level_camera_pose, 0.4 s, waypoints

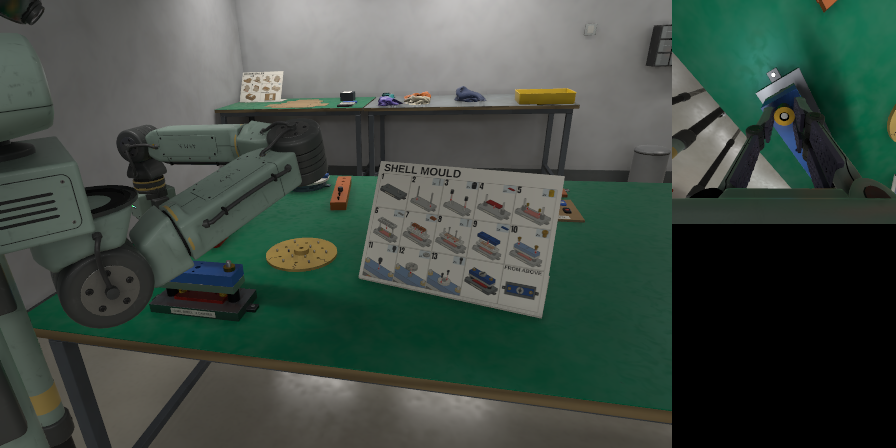R -409 420 902, 0 100 0, 69 0 72, 24. Base. Camera 552, -2 38 92, 100 5 0
R398605476500600500569500572024 B500500500

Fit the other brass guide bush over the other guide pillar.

R398608476500600500569500572001
